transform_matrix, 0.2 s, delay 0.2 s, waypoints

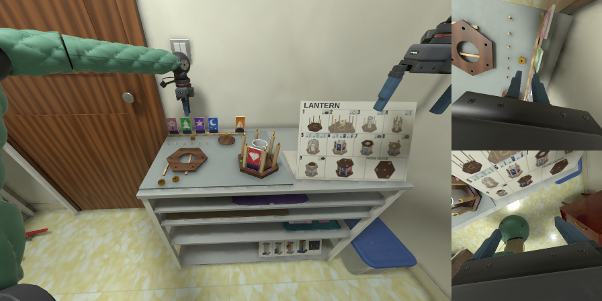R 561 -355 321, 0 0 -100, 0 -100 0, 110. L 828 321 162, 0 -1 -100, 99 14 0, 22. Base. Camera 147 14 446, 80 13 -59, 16 -99 0
right matrix: 1.000 -0.001 -0.002 0.561 -0.001 -1.000 -0.001 -0.355 -0.002 0.001 -1.000 0.321; gripper: 0.110
left matrix: -0.137 0.991 0.000 0.828 0.990 0.137 -0.006 0.321 -0.006 -0.001 -1.000 0.162; gripper: 0.022
base: 0.000 0.000 0.000

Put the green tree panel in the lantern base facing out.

right matrix: 1.000 -0.001 -0.002 0.561 -0.001 -1.000 -0.001 -0.356 -0.002 0.001 -1.000 0.321
left matrix: -0.202 0.979 0.002 0.848 0.979 0.202 0.000 0.351 0.000 0.002 -1.000 0.144
base: 0.000 0.000 0.001
